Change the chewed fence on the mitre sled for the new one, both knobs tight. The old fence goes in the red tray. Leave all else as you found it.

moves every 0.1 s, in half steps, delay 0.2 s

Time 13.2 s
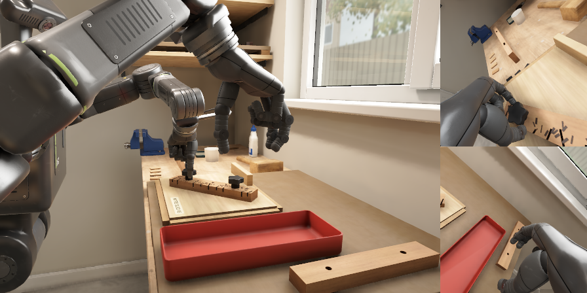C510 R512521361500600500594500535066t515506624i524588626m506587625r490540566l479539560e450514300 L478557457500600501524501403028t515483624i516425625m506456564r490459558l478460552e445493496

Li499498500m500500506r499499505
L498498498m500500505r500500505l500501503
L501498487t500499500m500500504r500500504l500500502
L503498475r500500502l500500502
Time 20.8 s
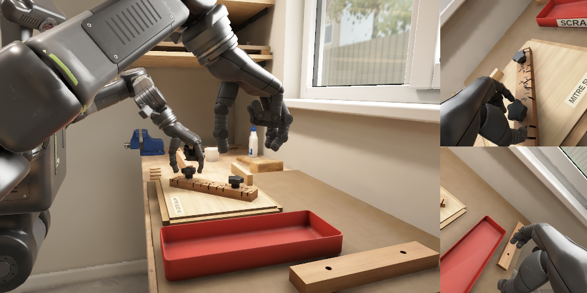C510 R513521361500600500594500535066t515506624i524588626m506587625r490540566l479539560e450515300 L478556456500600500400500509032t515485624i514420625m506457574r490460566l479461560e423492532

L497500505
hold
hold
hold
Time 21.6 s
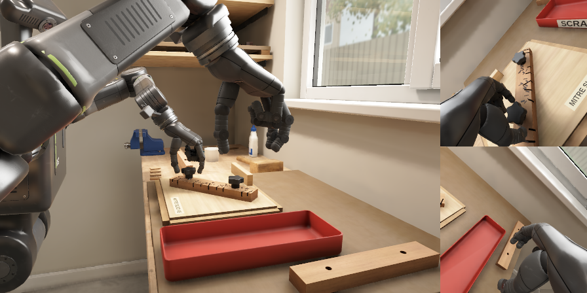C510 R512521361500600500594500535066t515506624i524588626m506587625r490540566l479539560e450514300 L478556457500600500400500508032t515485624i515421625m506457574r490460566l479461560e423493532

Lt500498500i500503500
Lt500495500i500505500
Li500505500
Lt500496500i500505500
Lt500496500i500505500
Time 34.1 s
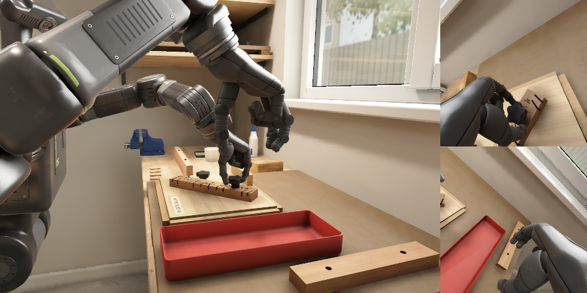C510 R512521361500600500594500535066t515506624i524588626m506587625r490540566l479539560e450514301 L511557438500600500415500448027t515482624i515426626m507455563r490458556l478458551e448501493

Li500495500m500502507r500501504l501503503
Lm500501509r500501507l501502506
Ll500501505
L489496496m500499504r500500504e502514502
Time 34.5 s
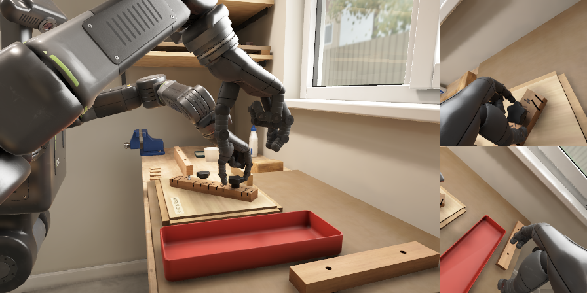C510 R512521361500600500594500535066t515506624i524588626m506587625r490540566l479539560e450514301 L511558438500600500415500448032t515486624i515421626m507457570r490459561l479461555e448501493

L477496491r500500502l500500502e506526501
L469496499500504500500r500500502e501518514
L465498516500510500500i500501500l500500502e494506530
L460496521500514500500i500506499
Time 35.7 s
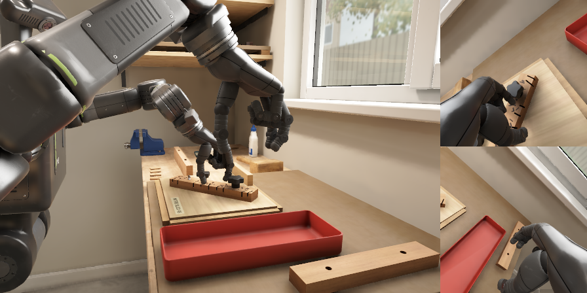C510 R512521362500600500594500535066t515506624i524588626m506587625r490540566l479539560e450514300 L499557435501600501405501468029t515486624i514429624m507456574r490459566l478461560e446504501

L535500490498518500500i501492501
L534500507500516500500i500490501
L531500520500516500500i499489501
L522500534500516500500i499489501
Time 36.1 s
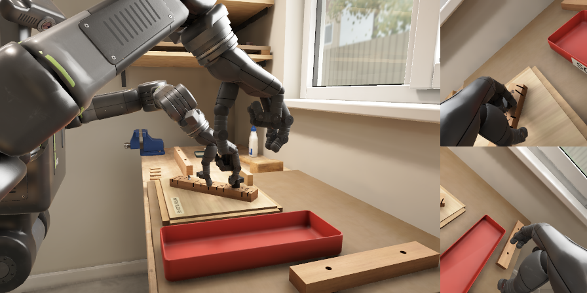C510 R512521361500600500594500535066t515506624i524588626m506587625r490540566l479539560e450514300 L504557431500600500402500480029t515486624i517428625m507456574r490459566l478461560e447505500

L514498544500516500500i498490501e487498536
L502500555500514500500i498493500
L489498554500514500500
L479498545500514500500i498503499
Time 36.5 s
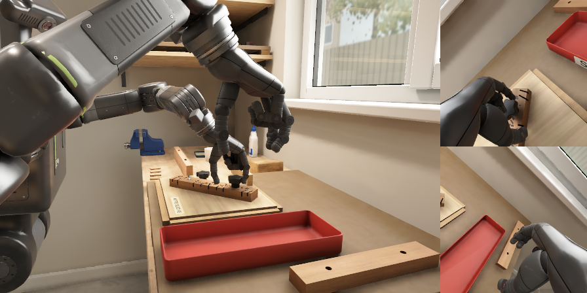C510 R513521361500600500594500535066t515506624i524588626m506587625r490540566l479539560e450514301 L507557437500600500400500491036t515486624i517413626m507456574r490459566l478461560e445506507

L470498533500516500500i498507500
L467498517500516500500i498509500
L467496501500516500500i499510500
L472496486500516500500i501510500
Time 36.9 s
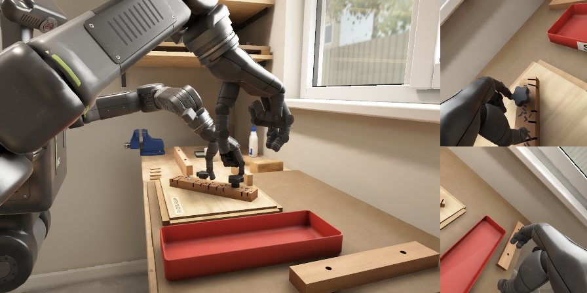C510 R513521362500600500593500535066t515506624i524588626m506587625r490540566l479539560e450515301 L503557445500600500400500502036t515486624i513414625m507456574r490459566l478461560e440507516

L476498475500516500500i502509500
L486498464500518500500i502506500
L497498458500518500500
L512500463500518500500i501497500
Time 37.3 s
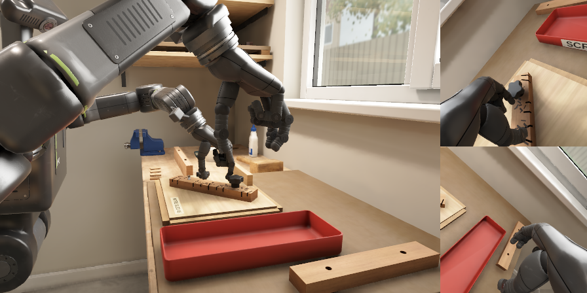C510 R512521362500600500593500535066t515506624i524588626m506587625r490540566l479539560e450515300 L498557441501600500401501512029t515486624i514427625m507456574r490459566l478461560e440507517

L523500473500518500500i501493501
L530500489498516500500i501490501
L533500503498516500500i500489501e505504493
L533500521500516500500i499489500
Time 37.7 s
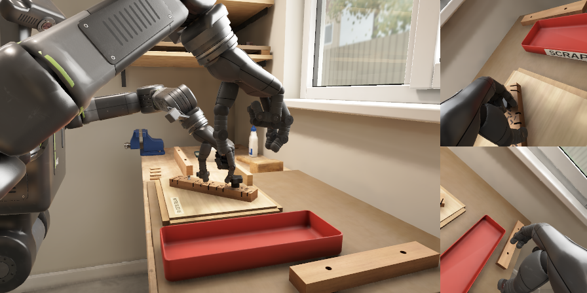C510 R512521361500600500594500535066t515506624i524588626m506587625r490540566l479539560e450515300 L502557434500600500403500526030t515486624i517426625m507456574r490459566l478461560e442508513

L532498534500516500500i498491500
L524498546500514500500i498492500
L516498554500514500500i498498500
L501500551500514500500i498503500
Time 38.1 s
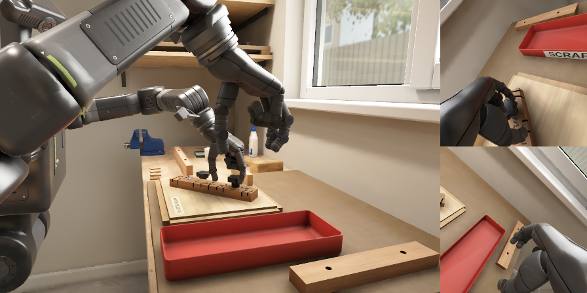C510 R512521361500600500594500535066t515506624i524588626m506587625r490540566l479539560e450515300 L507557439500600500407500536036t515486624i516413625m507456574r490459566l478461560e441510515

L489500545500514500500i498507500
L478498531500514500500i499509500
L471496519500516500500i500510500
L470496502500516500500i501510500
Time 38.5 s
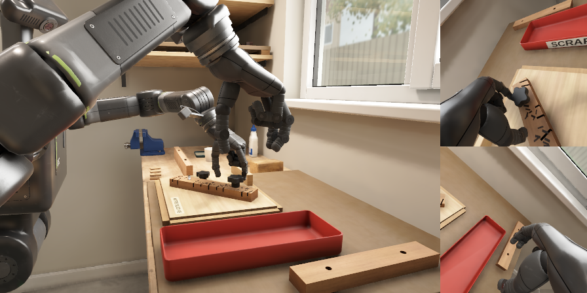C510 R513521362500600500594500535066t515506624i524588626m506587625r490540566l479539560e450515301 L506557447500600500411500545036t515486624i513413625m507456574r490459566l478461560e437512523

L469498488500516500500i501509500
L472498475500518500500i502507500
L478498464500518500500e509494486
L491500459500518500500i502498500
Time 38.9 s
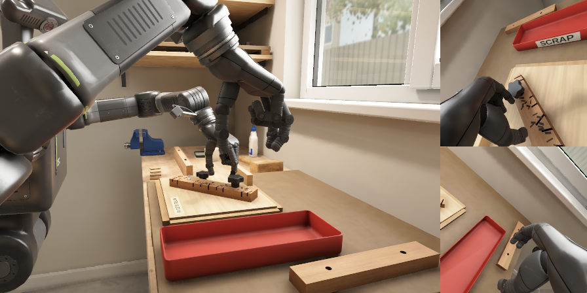C510 R512521362500600500593500535066t515506624i524588626m506587625r490540566l479539560e450515300 L501556446500600500417500556029t515486624i514428625m507456574r490459566l478461560e435513525

L506500462500518500500i501494501
L519502473500518500500i501491501
L528502486500516500500i500489501
L535500501500516500500i499488501
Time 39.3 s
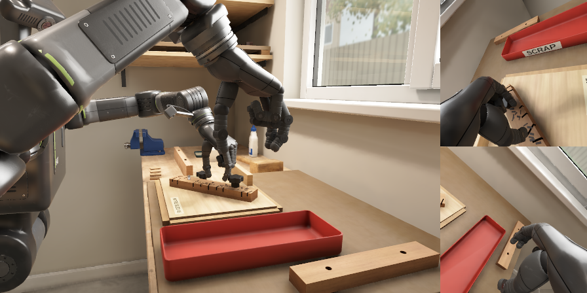C510 R512521361500600500594500535066t515506624i524588626m506587625r490540566l479539560e450514300 L501556439501600500424500565028t515486624i517429625m507456574r490459566l478461560e438513521

L540498514500514500500i498490501
L539498528500514500500i498491500
L536500541500514500500
L524500546500514500500i497502500
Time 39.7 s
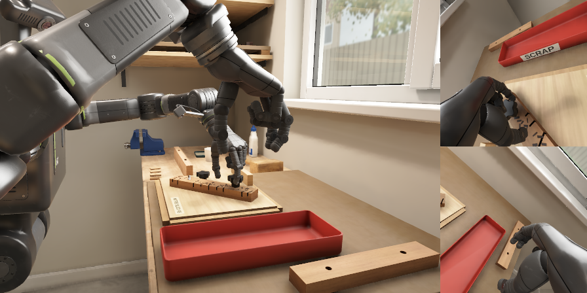C510 R512521361500600500594500535066t515506624i524588626m506587625r490540566l479539560e450514300 L508556440500600500432500573036t515486624i517414626m507456574r490459566l478461560e441516518

L512498546500514500500i498506500
L496498540500514500500i498509500
L484498532500516500500i500510500
L473498518500516500500i501511500
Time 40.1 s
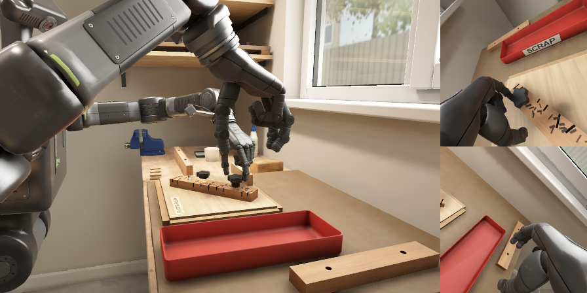C510 R513521362500600500594500535066t515506624i524588626m506587625r490540566l479539560e450514300 L511557448500600500440500580037t515486624i513413625m507456574r490459566l478461560e439518520

L466498505500516500500i502510500
L463498490500518500500i502508500
L464498477500518500500i502503500e503498497
L474500467500518500500i502499500
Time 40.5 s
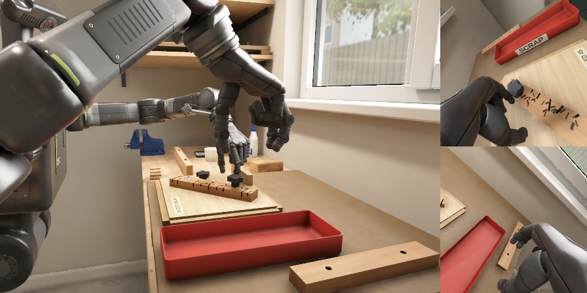C510 R512521362500600500593500535066t515506624i524588626m506587625r490540566l479539560e450514300 L505556450500600499450501587029t515486624i514428625m507456574r490459566l478461560e437520523

L486500462500518500500i501495500
L501500465500518502500i500492501
L514500470500516502500i500489501e521494465
L529500481500516500500i499488501e524492460
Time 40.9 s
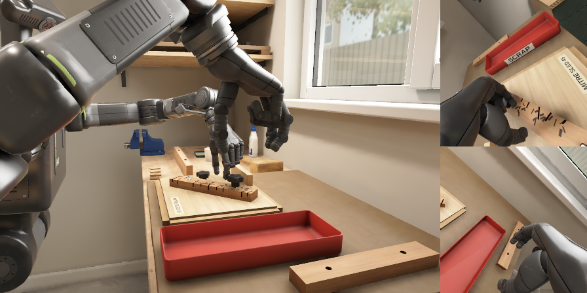C510 R512521361500600500594500535066t515506624i524588626m506587625r490540566l479539560e450515300 L502556444500600499460500592028t515486624i516430624m507456574r490459566l478461560e439520520

L540498493500516498500i499489500
L544500507500514498500i498491500
L545500519502514500500
L528500506502510500500i497502500
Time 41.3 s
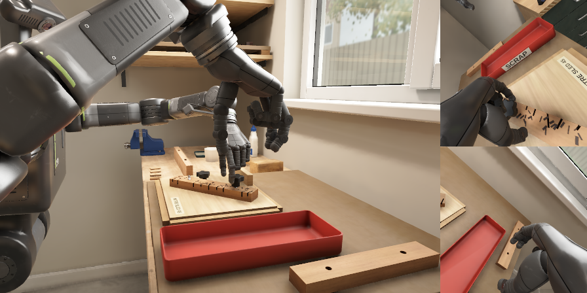C510 R512521361500600500594500535066t515506624i524588626m506587625r490540566l479539560e450515300 L509556441500600499471501596036t515486624i517415625m507456574r490459566l478461560e444520512

L504500479i498505500
L489498470i499507500
Li500505500
L495496495i501503500
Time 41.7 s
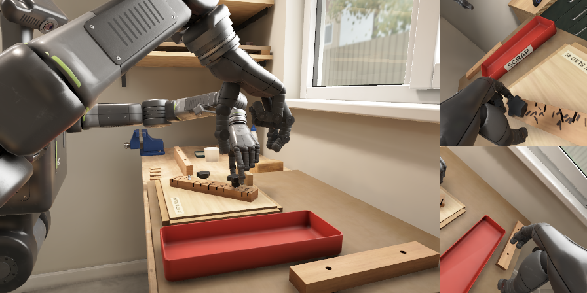C510 R513521362500600500594500535066t515506624i524588626m506587625r490540566l479539560e450515301 L512557439500600500475500597034t515486624i514417625m507456574r490459566l478461560e446520507

hold
hold
Lt500497500i500504500
Lt500496500i500505500
Lt500496500i500505500
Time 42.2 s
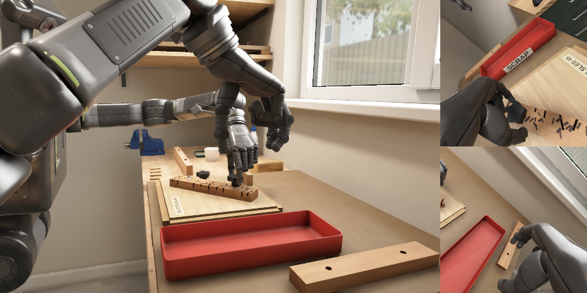C510 R513521361500600500594500535066t515506624i524588626m506587625r490540566l479539560e450515301 L511556438500600500475500597032t515486624i515421625m507456574r490459566l478461560e446520507

Lt500496500i500505500
Lt500496500i500504500
Lt500496500i500501500
Lt499496500i500499500
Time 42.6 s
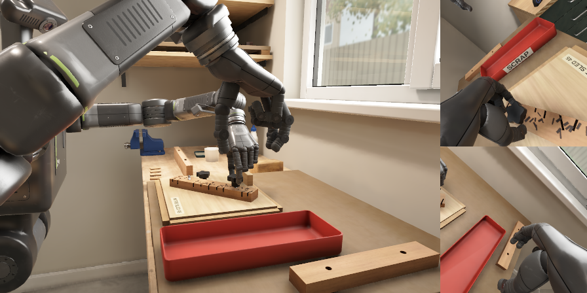C510 R513521361500600500594500535066t515506624i524588626m506587625r490540566l479539560e450515301 L511556438500600500475500597024t516480624i515427625m507456574r490459566l478461560e446520507

Lt500497499i501505499l501500499
Lt500492498i501511498m500500497r500500497l501500497
Lt501494499i501509499
L498498500500490500500i501509499m500500497r500500497l501500497
L498496502500456500500t501493499m500500497r500500497l501499497e486472528
L497498503500426500500t501492499m500500497
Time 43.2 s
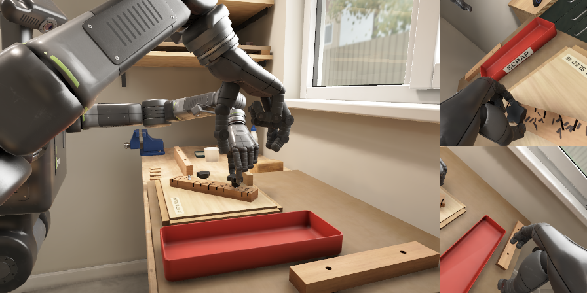C510 R513521361500600500594500535066t515506624i524588626m506587625r490540566l479539560e450515301 L511556438500600500473500596023t515480624i515428625m507456571r490459563l479461557e446520508

L497496503500412498500t501491499m500500497r500500497l500500498e477440536
L497498503500410498500t501490498i500509498m500500497r500500497l500500498
L498498502500410500500t501489498i500511498m500500497l500500498
L498498500498408500500i501512497m500500497r500499497l500499498e506476480
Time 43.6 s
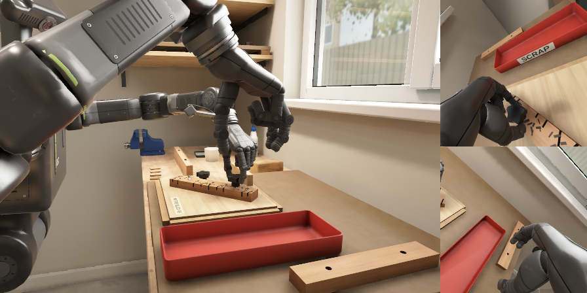C510 R512521361500600500594500535066t515506624i524588626m506587625r490540566l479539560e450515300 L511556438500600501432500573022t515479624i516428625m507456567r490459560l479461554e442509514

L498498500498404500500t501488498i502513497m500500497e517508468
L498498500498398500500t500487497i502514497m500499498l500499499
L498496500500390500500r499499499l500499499
L498496500502384500500
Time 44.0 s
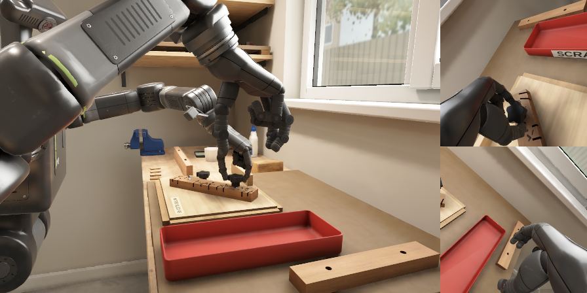C510 R512521361500600500594500535066t515506624i524588626m506587625r490540566l479539560e450514300 L511557438499600500400499508022t516479624i515428625m507456563r490459557l479459552e444507509

L498498500502382500500r500498499
L498498502500382500500
L498498502500382500500
L497494503502410500500e510504404
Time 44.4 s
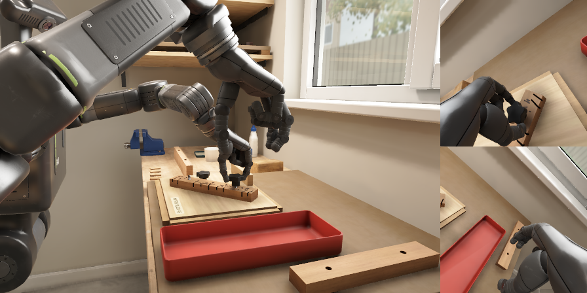C510 R512521361500600500594500535066t515506624i524588626m506587625r490540566l479539560e450514300 L511556438500600500419500442022t516479624i515429625m507455563r490457556l478459551e450505489

L497490503502454500500
L497488503
hold
hold
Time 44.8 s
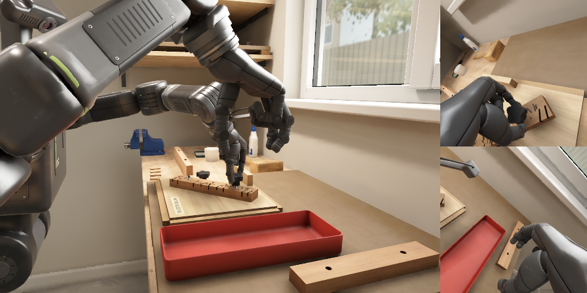C510 R513521361500600500594500535066t515506624i524588626m506587625r490540566l479539560e450515301 L511555438500600500458500409023t516480624i515429625m507455563r490457556l478459551e451505478

hold
R497498505 L498494502
R493504524500496500500 L498476502
R488510550500490500500 L495454507
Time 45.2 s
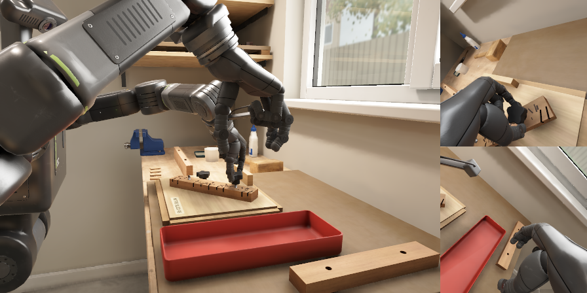C510 R512521362500600500594500535066t515506624i524588626m506587625r490540566l479539560e450515301 L511555438500600500457500410023t516480624i515429625m507455563r490457556l478459551e451505478

R482518576500482500500 L483438526500502500500
R477524593500480500500 L472434551500504500500e483452555
R476528606500478500500 L460450578500506500500e474448588
R475528610500478500500e542486532 L449474595500506500500e463448604
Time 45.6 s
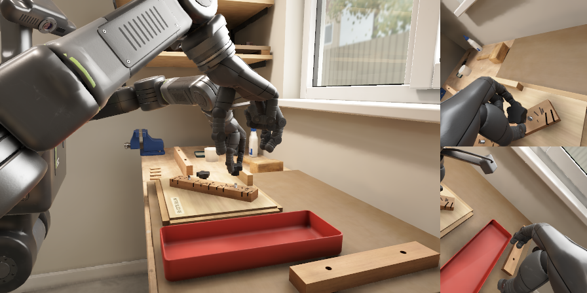C510 R510524372500600500590500543066t515506624i524588626m506587625r490540566l479539560e455513304 L510546441500600501457501410022t515480624i515429625m507455563r490457556l478459551e449499483

R474528608500476500500e545488537 L445494604500506500500e453446604
R476526607502476500500e549488545 L445496604500506500500e443448603
R476528606502476500500e552492550 L444498602498508502500e442470601
R476530606500478500500e554492558 L443498603498508502500e440488601
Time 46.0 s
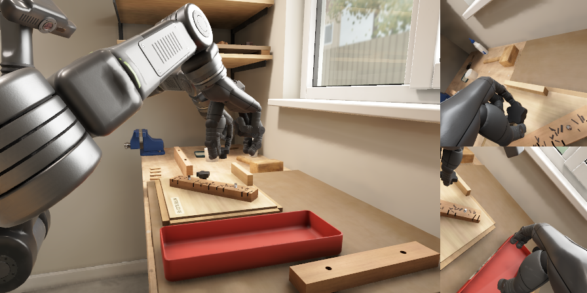C510 R505530397500600500581500559066t515506624i524588626m506587625r490540566l479539560e465510312 L499541463501600501452501412022t515480624i515429625m507455563r490457556l478459551e440488505

R474528608500476498500 L445498606500508500500e434496600
R475528610502476500500 L445498606500506500500e430502593
R474528608502476500500 L446498602500506502500e427510588
R476528606502478500500 L449496595500506502500e425512578
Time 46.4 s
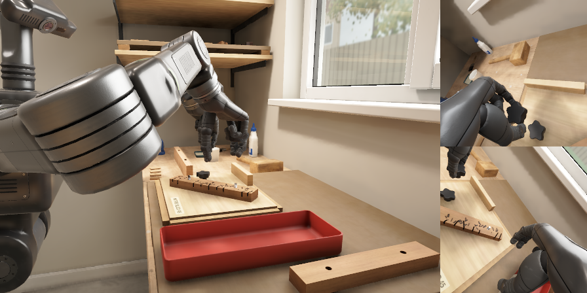C510 R501536415500600499572500570066t515506624i524588626m506587625r490540566l479539560e476509325 L490542481501600500448500415022t515480624i515429625m507455563r490457556l478459551e426487525

R477528601500478500500 L455498584500506500500e430510562
R480528594500480500500 L460498572502504500500
R482534578502482500500 L467496556502504500500
R484540559502484500500 L474498542
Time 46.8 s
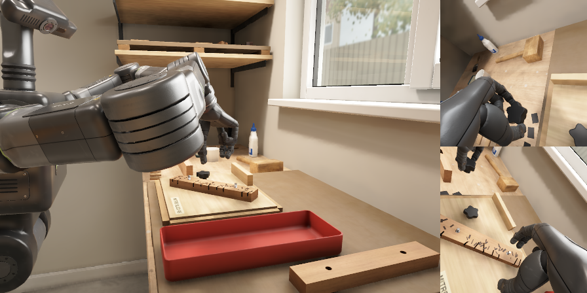C510 R497543439499600499558501581066t515506624i524588626m506587625r490540566l479539560e485509342 L479541502500600500444500417022t515479624i515429625m507455563r490457556l478459551e411489539

R491542533502488500500 L487498523
R495538515502490498500
R498524502
R498508498500498500500
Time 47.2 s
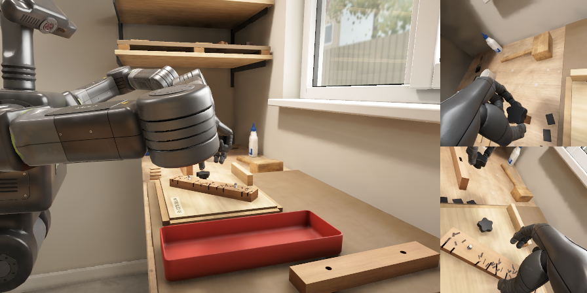C510 R495551448500600500551500586066t515506624i524588626m506587625r490540566l479539560e488514348 L476542508500600500443500418022t515479624i515429625m507455563r490457556l478459551e406491543

hold
hold
hold
L498498498
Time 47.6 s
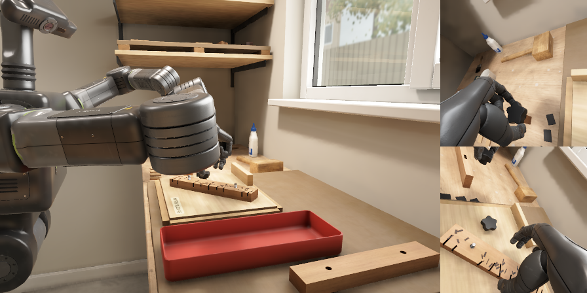C510 R495553448500600500550500587066t515506624i524588626m506587625r490540566l479539560e488514348 L476541508500600500443500418022t515479624i515429625m507455563r490457556l478459551e406491543

R499498496 L497498497
hold
L499496496
hold
hold
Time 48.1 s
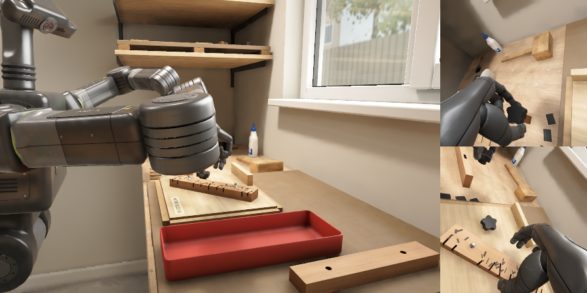C510 R495553448500600500550500587066t515506624i524588626m506587625r490540566l479539560e488514348 L476541507500600500443500418022t515479624i515429625m507455563r490457556l478459551e406491543

hold
R500514498
R500532498
R500544498
R500542500
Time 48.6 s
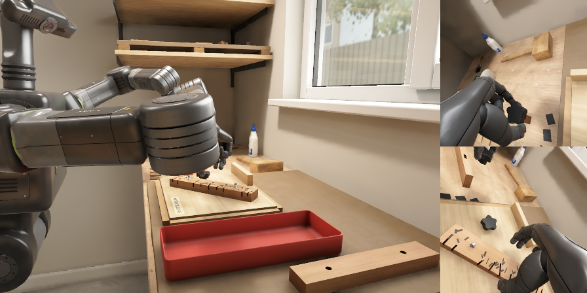C510 R495556447500600500550500587066t515506624i524588626m506587625r490540566l479539560e488516348 L476541507500600500443500418022t515479624i515429625m507455563r490457556l478459551e406490543

R500538500
R498532500
R498518498
R498506498
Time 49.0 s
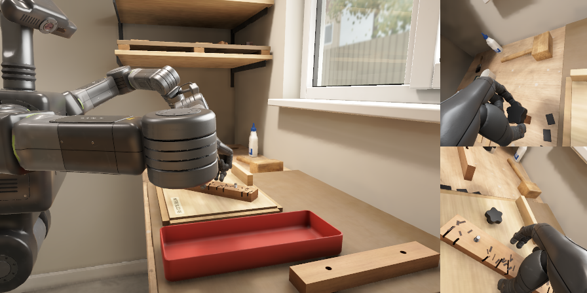C510 R495564448500600500550500587066t515506624i524588626m506587625r490540566l479539560e488520347 L476541507500600500443500418022t515479624i515429625m507455563r490457556l478459551e406490543

hold
Lt502486497
hold
Rt500505500i500496500m500495500
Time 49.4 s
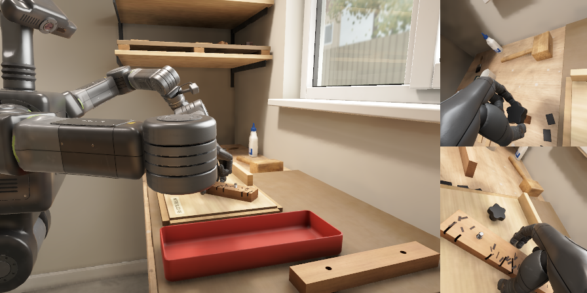C510 R495565448500600500550500587066t515506624i524588626m506587625r490540566l479539560e488521347 L476541507500600500443500418022t515479624i515429625m507455563r490457556l478459551e406490543

hold
Rt500505500i500496500m500495500
Rt500504500i500496500m500495500
Rt500504500i500496500m500495500
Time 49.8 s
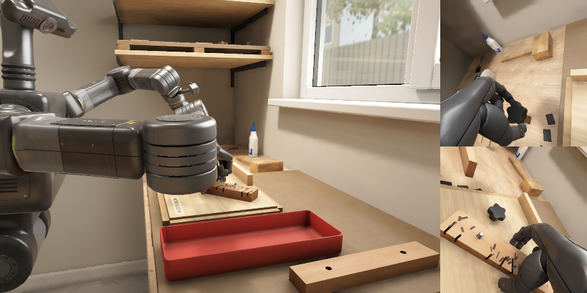C510 R495565448500600500550500587057t515510624i524584626m506582625r490540566l479539560e488521347 L476541507500600500443500418022t517479624i515429625m507455563r490457556l478459551e406490543

Rt500504500i500495500m500495500
Rt500504500i500495500m500495500
Rt500504500i500495500m500495500
Rt500504500i500495500m500495500
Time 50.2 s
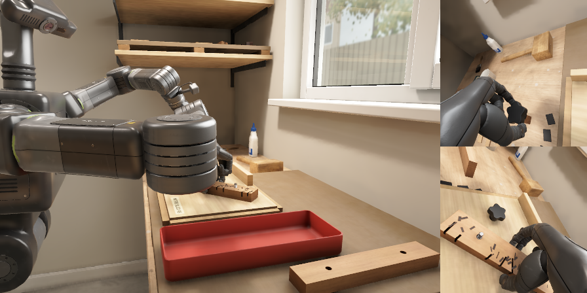C510 R495565448500600500550500587048t515515624i524579626m506577625r490540566l479539560e488521347 L476541507500600500443500418022t517479624i515429625m507455563r490457556l478459551e406490543

Rt500504500i500494500m500501500
Rt500499500i500494500 Lt500486497
Rt501512498i499494499m500493498r500500499l500500499 L498498498
Rt502526494i499488497m500486496r500500497l501500497
Rt503536489i498482495m500482494
